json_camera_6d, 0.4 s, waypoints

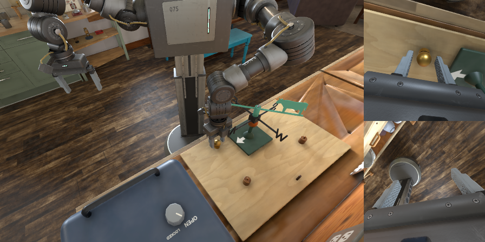R -372 -125 660, 7 67 74, -100 9 2, 110. L 154 91 762, 11 71 69, 85 -43 30, 48. Camera 679, -7 -67 -74
{"right": {"position": [-0.372, -0.125, 0.660], "rotation": [0.051, 0.737, -0.674, -0.996, 0.087, 0.020], "gripper": 0.110}, "left": {"position": [0.154, 0.091, 0.762], "rotation": [-0.513, -0.556, 0.654, 0.851, -0.430, 0.302], "gripper": 0.048}}

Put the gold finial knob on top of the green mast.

{"right": {"position": [-0.372, -0.125, 0.660], "rotation": [0.050, 0.737, -0.675, -0.996, 0.087, 0.020], "gripper": 0.110}, "left": {"position": [0.154, 0.093, 0.766], "rotation": [-0.521, -0.558, 0.646, 0.847, -0.433, 0.309], "gripper": 0.008}}
